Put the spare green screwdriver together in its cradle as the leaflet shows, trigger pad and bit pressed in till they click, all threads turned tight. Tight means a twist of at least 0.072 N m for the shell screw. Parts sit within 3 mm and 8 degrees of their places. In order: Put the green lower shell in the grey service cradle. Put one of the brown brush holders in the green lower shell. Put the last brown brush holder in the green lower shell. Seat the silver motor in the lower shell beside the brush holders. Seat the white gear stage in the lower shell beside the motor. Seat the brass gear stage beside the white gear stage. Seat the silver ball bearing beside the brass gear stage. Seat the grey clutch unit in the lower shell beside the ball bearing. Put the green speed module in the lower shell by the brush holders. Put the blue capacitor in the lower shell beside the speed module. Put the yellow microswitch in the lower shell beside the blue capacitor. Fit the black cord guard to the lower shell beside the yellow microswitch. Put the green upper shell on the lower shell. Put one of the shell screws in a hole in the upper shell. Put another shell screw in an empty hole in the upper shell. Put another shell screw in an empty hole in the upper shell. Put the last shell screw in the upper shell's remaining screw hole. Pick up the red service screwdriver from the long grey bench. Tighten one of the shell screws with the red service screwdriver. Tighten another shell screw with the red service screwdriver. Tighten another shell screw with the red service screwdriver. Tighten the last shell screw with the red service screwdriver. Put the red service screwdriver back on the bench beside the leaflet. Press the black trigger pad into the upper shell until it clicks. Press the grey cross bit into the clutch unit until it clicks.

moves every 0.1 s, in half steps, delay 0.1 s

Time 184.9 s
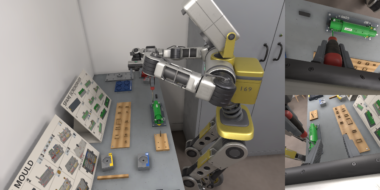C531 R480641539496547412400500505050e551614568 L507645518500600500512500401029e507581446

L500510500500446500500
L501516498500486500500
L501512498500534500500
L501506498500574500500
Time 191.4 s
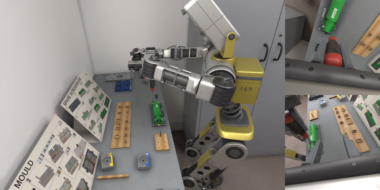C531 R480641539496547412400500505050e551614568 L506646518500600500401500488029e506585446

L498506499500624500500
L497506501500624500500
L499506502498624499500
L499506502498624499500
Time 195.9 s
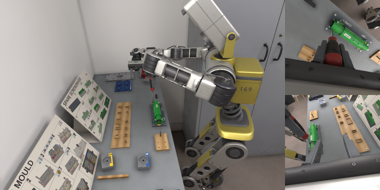C531 R480641539496547412400500505050e551614568 L507647518500600500534500406029e508579447

L499506497498616499500
L499506497498622499500
L499506497500624500500
L499506497500624500500
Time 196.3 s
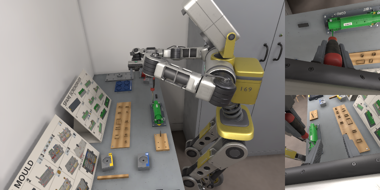C531 R480641539496547412400500505050e551614568 L507647518500600500457500410029e507582446

L498506499498624499500
L498506499498624499500
L498506499500624500500
L498506499500624500500
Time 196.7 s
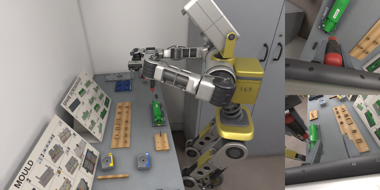C531 R480641539496547412400500505050e551614568 L506647518500600500403500477029e506585446

L497506501500624500500
L497506501498624499500
L499506502498624499500
L500506500500624500500
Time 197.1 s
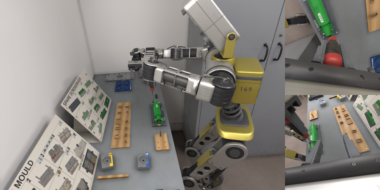C531 R480641539496547412400500505050e551614568 L506647518500600500422500562029e506587446

L500506500500624500500
L499506502500624500500
L499506502498624499500
L502506501498624499500
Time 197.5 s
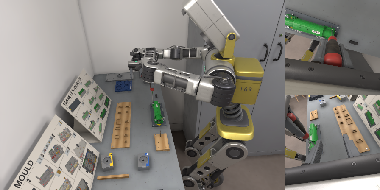C531 R480641539496547412400500505050e551614568 L506647518500600500500500600029e505589446

L502506501500622500500
L502506501500612500500
L500506500498594499500
L500506500498558499500
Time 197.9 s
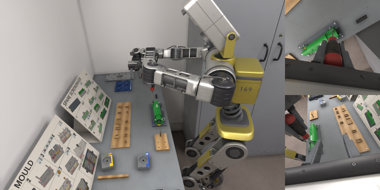C531 R480641539496547412400500505050e551614568 L506647518500600500576500565029e505590446

hold
L501506498500506500500
hold
hold
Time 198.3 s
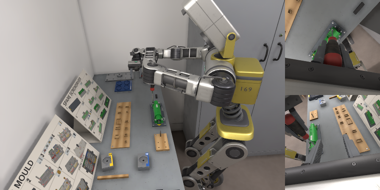C531 R480641539496547412400500505050e551614568 L506647519500600500590500545029e505590446

L500496500
L500488500498494499500
L500488500500462500500
L500494500500428500500
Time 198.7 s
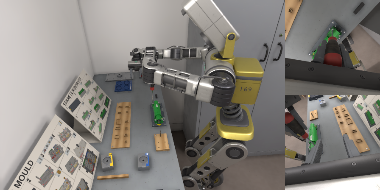C531 R479641539496547412400500505050e551614568 L506645518500600500587500549029e506590446

L498500499500400500500
L498500499500386500500e501488498
L498498499500380500500
L499498497500378500500
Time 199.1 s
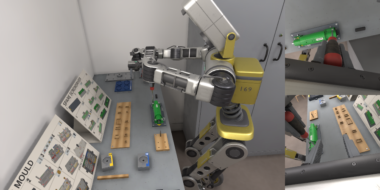C531 R480641539496547412400500505050e551614568 L506645518500600500531500595029e506588446

L499500497500378500500
L501500498500380500500
L501500498500380500500
L501500498499378502500
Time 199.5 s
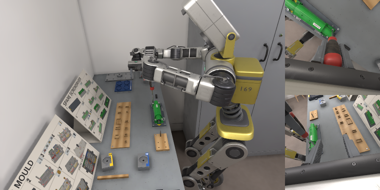C531 R480641539496547412400500505050e551614568 L506645518500600500445500584029e506587446

L501500498500378500500
L503498499502378501500
L501500498500378500500
L500500500500378500500
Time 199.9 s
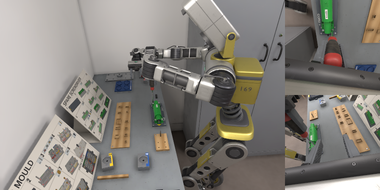C531 R480641539496547412400500505050e551614568 L506645518500600500400500509029e506585446

L502500501500378500500e505482502
L502498501499378502500
L504498502500378500500
L502500501500378500500
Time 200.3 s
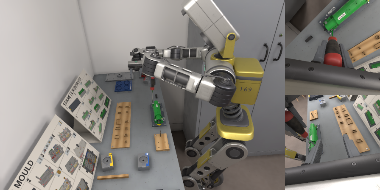C531 R480641539496547412400500505050e551614568 L506645518500600500431500428029e507582446

L502500501500378500500
L502500501500380500500
L499498502500392500500
L499502502500408500500
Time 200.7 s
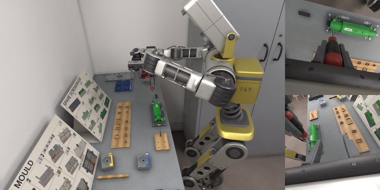C531 R480641539496547412400500505050e551614568 L507645518500600500502500400029e508579447

L499508502500444500500
L500514500500486500500
L501512498500536500500
L501506498500574500500
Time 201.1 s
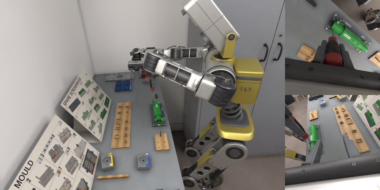C531 R480641539496547412400500505050e551614568 L507647518500600500540500408029e508578447

L499506497500600500500
L499506497498616499500
L499506497500624500500
L499506497500624500500
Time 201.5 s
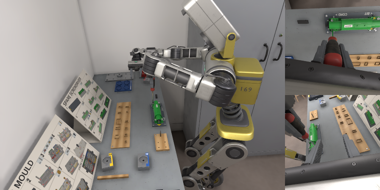C531 R480641539496547412400500505050e551614568 L507647518500600500467500406029e507581447

L498506499500624500500
L498506499498624499500
L498506499498624499500
L498506499500624500500
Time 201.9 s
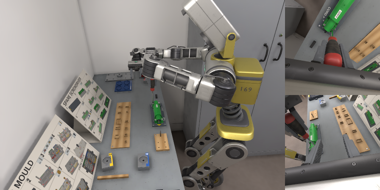C531 R480641539496547412400500505050e551614568 L506647518500600500406500467029e506584446

L498506499500624500500
L498506499500624500500
L497506501498624499500
L497506501498624499500
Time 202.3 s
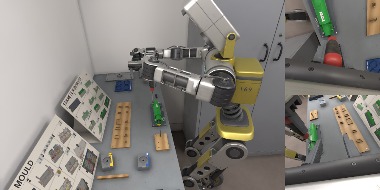C531 R480641539496547412400500505050e551614568 L506647518500600500415500553029e506586446

L499506502500624500500
L500506500500624500500
L499506502500624500500
L499506502498624499500
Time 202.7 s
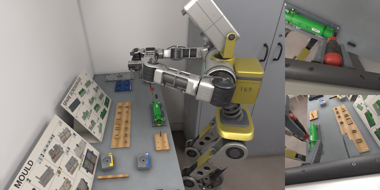C531 R480641539496547412400500505050e551614568 L506647518500600500489500599029e506588446

L502506501498622499500
L502506501500620500500
L502506501500612500500
L500506500500596500500
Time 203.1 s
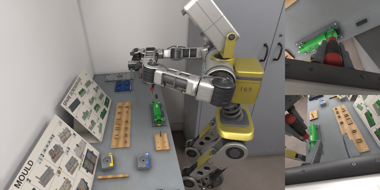C531 R480641539496547412400500505050e551614568 L506647519500600500569500572029e506590446

L500506500500558500500
hold
hold
L500506500500502500500
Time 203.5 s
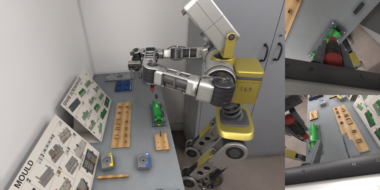C531 R480641539496547412400500505050e551614568 L506647519500600500589500545029e505590446

hold
L500504500
L500496500
L500488500500494500500
L500488500500464500500
L498494499500428500500
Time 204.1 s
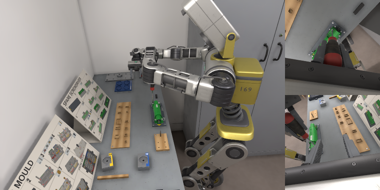C531 R480641539496547412400500505050e551614568 L506645519500600500587500549029e505590446

L498500499500400500500e501488498
L498500499500386500500
L501498498500380500500
L501500498500378500500
